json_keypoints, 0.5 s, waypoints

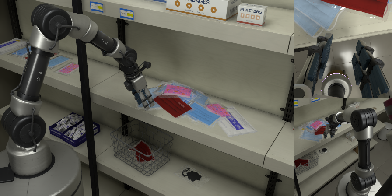R 274 -454 522, 19 -33 -92, -92 -39 -5, 46. Camera -992 -227 1270, 85 -16 -49, -18 -98 0
{"arm": {"points": [251.8, -414.1, 633.4, 304.4, -440.9, 523.9, 244.1, -466.7, 520.9]}}

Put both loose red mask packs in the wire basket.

{"arm": {"points": [299.2, -531.6, 620.9, 342.8, -543.1, 505.0, 282.5, -568.9, 503.4]}}
